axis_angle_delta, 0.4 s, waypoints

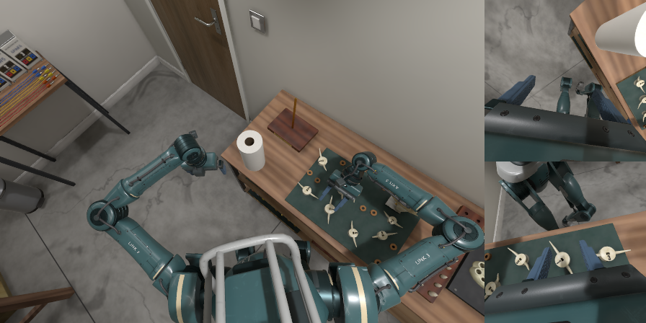R 333 -230 106, -52 45 -73, 64 77 2, 54. L 418 214 252, 0 0 -100, 0 -100 0, 110. Base. Camera 146 -31 1032, 36 14 -92, 3 -99 -14

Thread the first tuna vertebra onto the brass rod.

right position: -1.0 -1.7 -5.6; rotation: 0.41 0.62 -0.67 6.1
left position: 0.0 0.0 0.0
base: 0.0 0.0 0.0
